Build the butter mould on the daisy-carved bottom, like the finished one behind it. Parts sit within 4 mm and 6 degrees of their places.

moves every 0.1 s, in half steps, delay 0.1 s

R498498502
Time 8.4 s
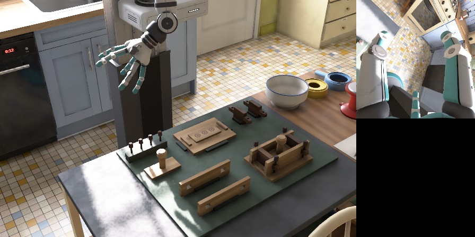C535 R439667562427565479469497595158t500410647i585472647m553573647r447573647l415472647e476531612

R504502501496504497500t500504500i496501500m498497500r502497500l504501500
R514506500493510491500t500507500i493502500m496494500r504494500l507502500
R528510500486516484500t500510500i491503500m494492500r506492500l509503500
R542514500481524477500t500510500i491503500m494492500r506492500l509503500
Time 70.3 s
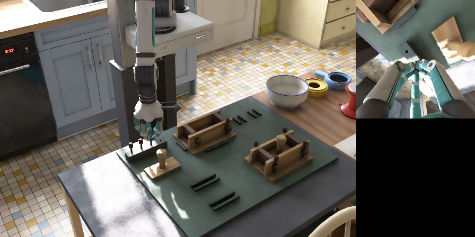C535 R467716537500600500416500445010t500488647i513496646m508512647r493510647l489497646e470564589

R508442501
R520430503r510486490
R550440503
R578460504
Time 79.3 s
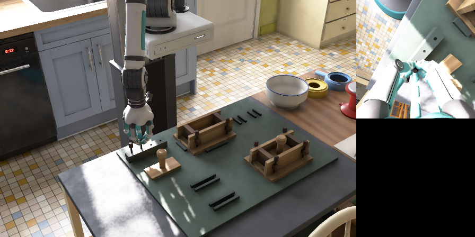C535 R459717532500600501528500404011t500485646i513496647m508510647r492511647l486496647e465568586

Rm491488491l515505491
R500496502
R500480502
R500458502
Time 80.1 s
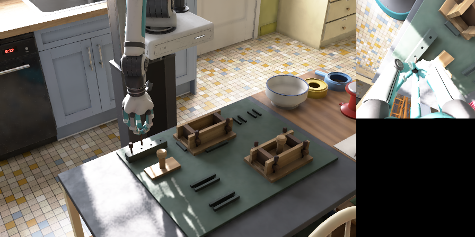C535 R460701533500600500527500404009t500486646i512496646m507509646r493510646l487496646e468558598

R583474557
R589488560
R589494562
R588496564
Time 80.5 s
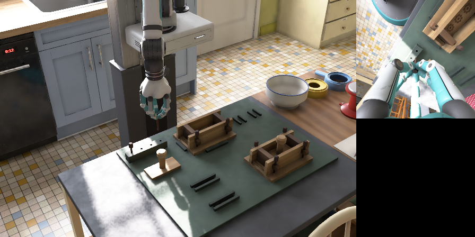C535 R476697544500600500527500404009t500486646i512496646m507509646r493510646l487496646e474553606

R589494562
R587494562
R587496562
R589496562
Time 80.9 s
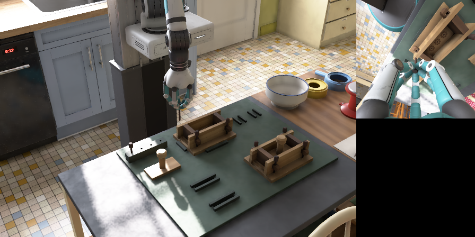C535 R498696559499600500527500404009t500486646i512496646m507509646r493510646l487496646e483550616

R589494562500502498500
R587496560
R580506555500500498500
R568516547
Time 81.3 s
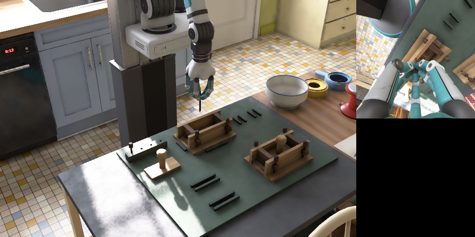C535 R517695572499600500527500404009t500486646i512496646m507509646r493510646l487496646e489549622

R540526530
R513530510
R500522500
hold
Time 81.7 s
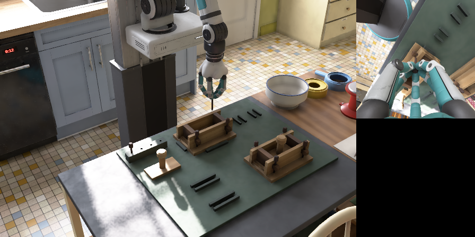C535 R525701577499600500527500404009t500486646i512496646m507509646r493510646l487496646e494551618

R498500500
Rm492489492r507488492l514505492
hold
hold
